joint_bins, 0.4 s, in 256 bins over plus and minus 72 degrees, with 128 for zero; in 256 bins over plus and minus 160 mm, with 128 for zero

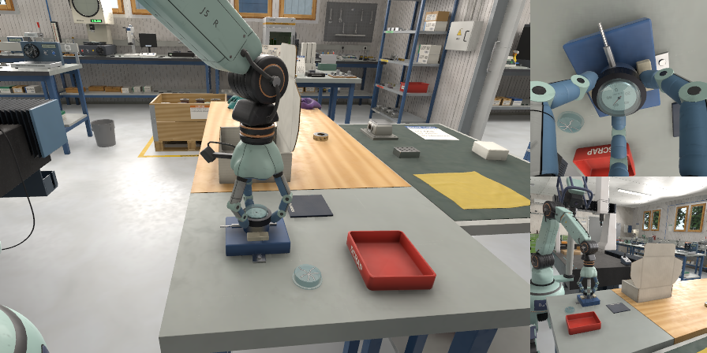R joints -22 12 109 -5 49 -14, 397 162 60, 0 0 -100, 78 62 0, 50, tips 0 -32 146, 29 16 146, -29 17 146. Torso joints 179. Base. Camera 295 -351 376, 20 89 -41, 98 -21 2

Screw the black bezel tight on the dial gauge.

128 128 128 128 128 202 64 128 128 128 128 128 128 128 128 128 128 128 128 128
